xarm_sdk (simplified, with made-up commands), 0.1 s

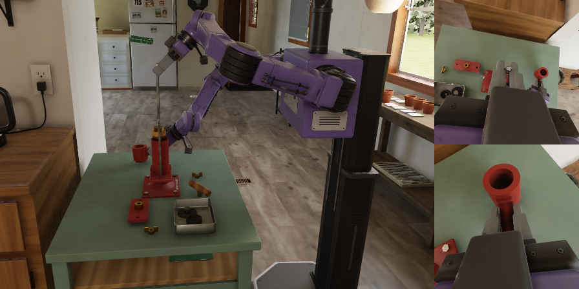R 629 -204 63, 74 -20 -65, -27 -96 -1, 24. L 579 7 420, 70 6 -71, 8 -100 0, 9. Base. Camera 453 1287 616, -5 -94 -33, -100 5 2
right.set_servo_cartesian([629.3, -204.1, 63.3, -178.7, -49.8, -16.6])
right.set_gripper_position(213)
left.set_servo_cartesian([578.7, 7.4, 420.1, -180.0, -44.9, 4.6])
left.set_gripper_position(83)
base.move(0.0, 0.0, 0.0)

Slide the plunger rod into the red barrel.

right.set_servo_cartesian([628.3, -203.9, 65.9, -178.7, -50.4, -16.6])
right.set_gripper_position(0)
left.set_servo_cartesian([576.1, 9.7, 411.6, -180.0, -44.9, 4.6])
left.set_gripper_position(0)
